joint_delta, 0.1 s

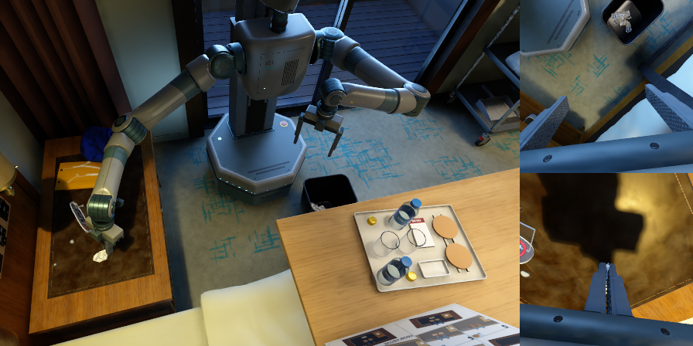R joints 21 65 -6 67 54 -83 33, 517 -812 520, 15 -20 -97, 79 62 0, 3. L joints 94 20 -75 121 97 -100 59, 458 12 775, 6 -6 -100, 69 72 0, 128. Torso joints 407. Base. Camera 1103 -545 1769, -49 26 -83, 35 93 9

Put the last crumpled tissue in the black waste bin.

R500500500500500500500502 B500500500
